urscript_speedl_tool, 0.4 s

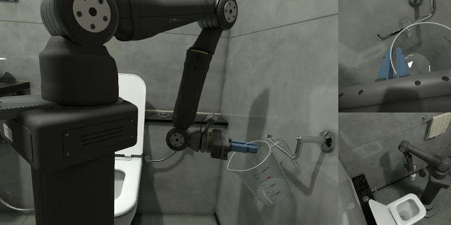R 266 252 636, 99 1 -17, -17 11 -98, 9. Camera 343, 2 24 97, 100 -7 0

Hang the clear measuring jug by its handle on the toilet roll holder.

speedl(in_tool([-0.011, 0.001, 0.006, 0.00, 0.03, -0.01]), a=5)
rq_move(255)
